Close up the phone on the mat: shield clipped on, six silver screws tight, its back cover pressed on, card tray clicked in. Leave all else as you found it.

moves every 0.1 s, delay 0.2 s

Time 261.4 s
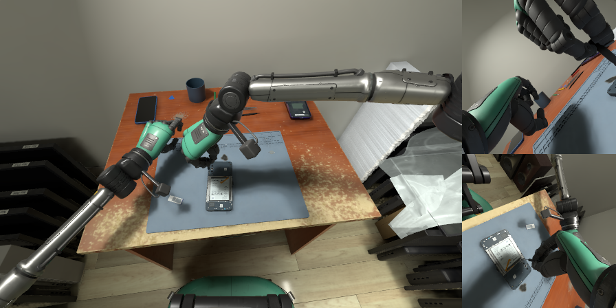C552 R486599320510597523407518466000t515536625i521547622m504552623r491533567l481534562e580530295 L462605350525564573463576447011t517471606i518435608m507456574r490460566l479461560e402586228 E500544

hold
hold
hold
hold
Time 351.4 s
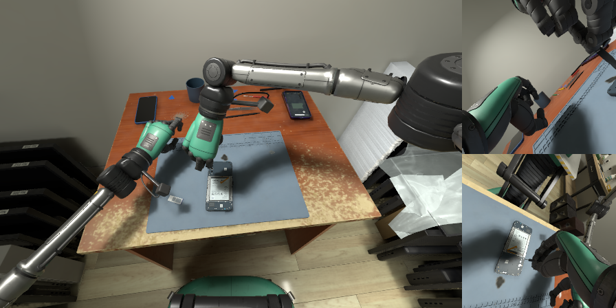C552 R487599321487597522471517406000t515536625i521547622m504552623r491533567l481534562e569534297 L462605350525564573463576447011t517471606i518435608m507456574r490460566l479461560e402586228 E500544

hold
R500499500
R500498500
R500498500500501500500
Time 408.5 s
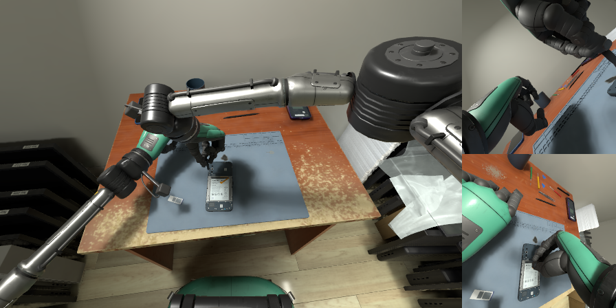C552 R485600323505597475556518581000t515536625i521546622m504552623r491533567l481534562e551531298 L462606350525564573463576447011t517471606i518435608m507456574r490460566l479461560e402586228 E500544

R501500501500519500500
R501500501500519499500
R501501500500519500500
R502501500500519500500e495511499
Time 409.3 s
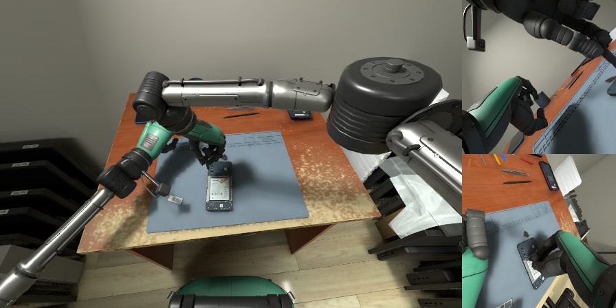C552 R486599323492597476589518541000t515536625i521547622m504552623r491533567l481534562e546536297 L462605350525564573463576447011t517471606i518435608m507456574r490460566l479461560e402586228 E500544

R501500500500507500500
hold
hold
hold
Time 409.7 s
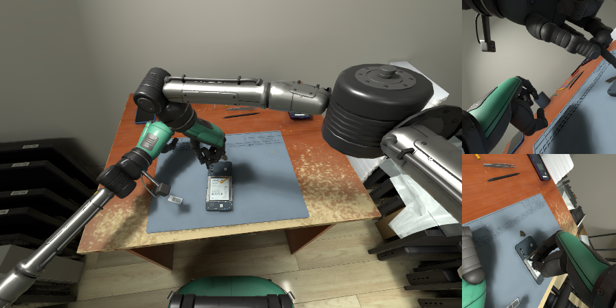C552 R486599323490597477593518533000t515536625i521547622m504552623r491533567l481534562e546537297 L462605350525564573463576447011t517471606i518435608m507456574r490460566l479461560e402586228 E500544

R500499500500501500500
R501497500
R501497500500498500500
R500497500500491500500
R499498500500480500500
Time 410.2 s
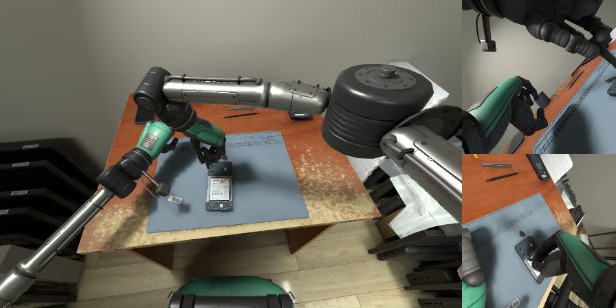C552 R486599323490597477593518533000t515536625i521547622m504552623r491533567l481534562e546537297 L462605350525564573463576447011t517471606i518435608m507456574r490460566l479461560e402586228 E500544

R498498500501469500500e506483503
R497499499501457500500e511475503
R496499498501448500500
R497499497500442500500
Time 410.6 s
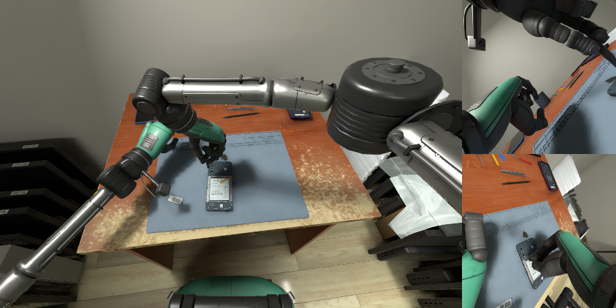C552 R486598323498597475578517560000t515536625i521547622m504552623r491533567l481534562e548531298 L462605350525564573463576447011t517471606i518435608m507456574r490460566l479461560e402586228 E500544

R498500497500441500500
R498500497500441500500
R499500496500441501500e534491499
R500499496500441501500e536491497
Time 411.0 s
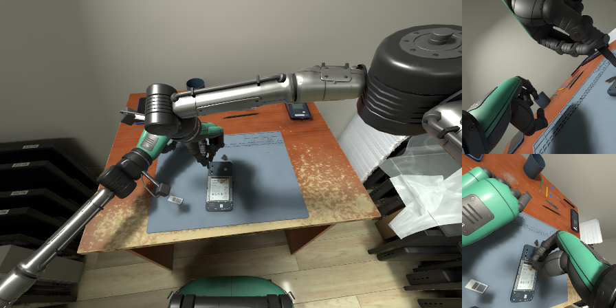C552 R485599322519597482502518598000t515536625i521547622m504552623r491533567l481534562e559526299 L462606350525564573463576447011t517471606i518435608m507456574r490460566l479461560e403586228 E500544

R501500496500441501500e536493495
R501499496500441501500e533496493
R502500496500442501500e529498493
R503499497500445501500e523499494
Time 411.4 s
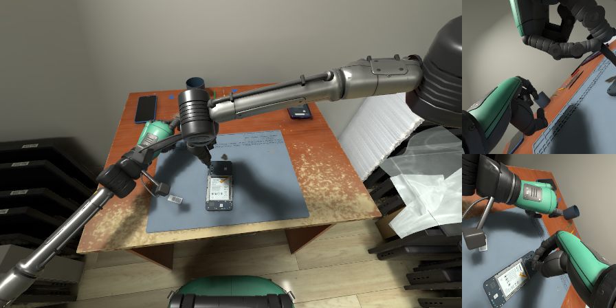C553 R485598321526597499436518575000t515536625i521547622m504552623r491533567l481534562e572523297 L462605350525564573463576447011t517471606i518435608m507456574r490460566l479461560e402585228 E500544

R503500498500449501500
R503499500500451501500
R503500500500451500500
R503500500500450500500
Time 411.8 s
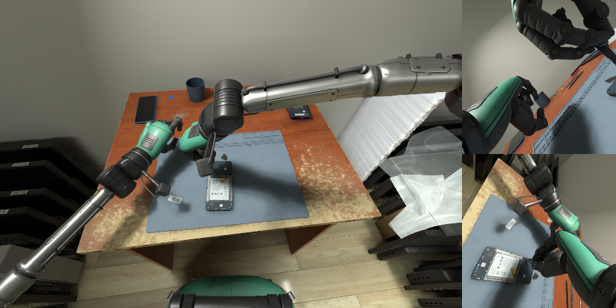C552 R486598320519597516402518511000t515536625i521547622m504552623r491533567l481534562e580524295 L462605350525564573463576447011t517471606i518435608m507456574r490460566l479461560e402586228 E500544

R503500500500448500500
R503500501500445500500e484518504
R503500502500442500500
R503500502500443500500e470509506
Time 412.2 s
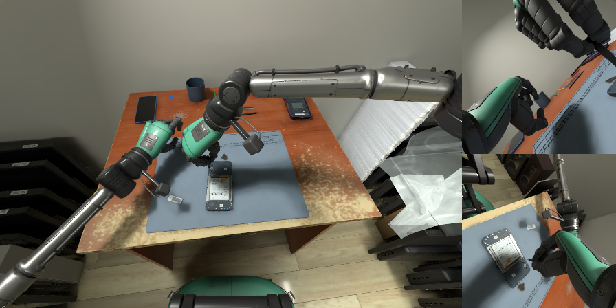C552 R487598320504597525418518446000t515536625i521547622m504552623r491533567l481534562e578532295 L462605350525564573463576447011t517471606i518435608m507456574r490460566l479461560e402586228 E500544

R502500502500450500500
R501500502500462500500
hold
R501501500500497499500
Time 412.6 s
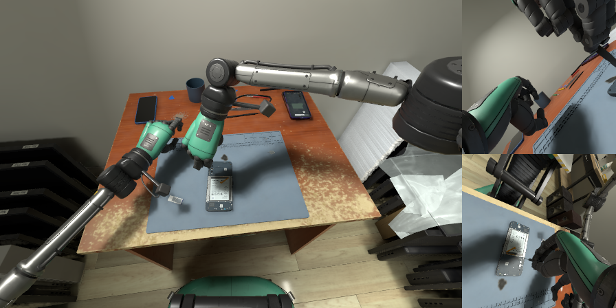C552 R487598321485597520480517403000t515536625i521547622m504552623r491533567l481534562e567535297 L462605350525564573463576447011t517471606i518435608m507456574r490460566l479461560e402586228 E500544

R501501500500505499500
R500501499500507500500
R500501499501507500500
R500500500501506500500e505496500
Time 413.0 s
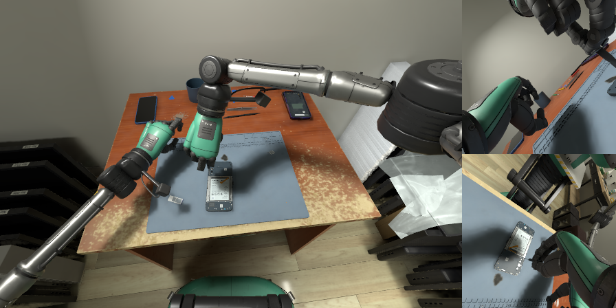C552 R487599321485597520480517403000t515536625i521547622m504552623r491533567l481534562e567536297 L462605350525564573463576447011t517471606i518435608m507456574r490460566l479461560e402586228 E500544

R500500500500504500500
hold
hold
hold
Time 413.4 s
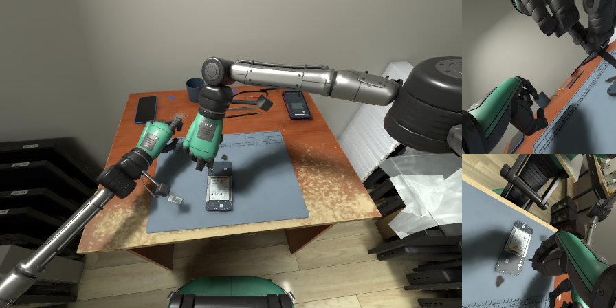C552 R487599321487597521474517405000t515536625i521547622m504552623r491533567l481534562e568535297 L462605350525564573463576447011t517471606i518435608m507456574r490460566l479461560e402586228 E500544

R500500500500501500500
R500500500500503500500
hold
R500500499500502500500
hold
